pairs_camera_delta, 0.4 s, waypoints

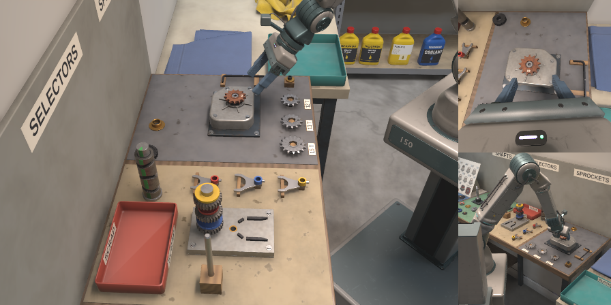R 68 -188 1202, -60 63 48, -12 -68 73, 73. Base. Camera 809, -2 -71 -70

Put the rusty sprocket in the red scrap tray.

position x=-26 y=+14 z=-7 rotation rx=+0.8 ry=-6.2 rz=+1.7 | base forward=+0 left=+0 turn_left=+0.0
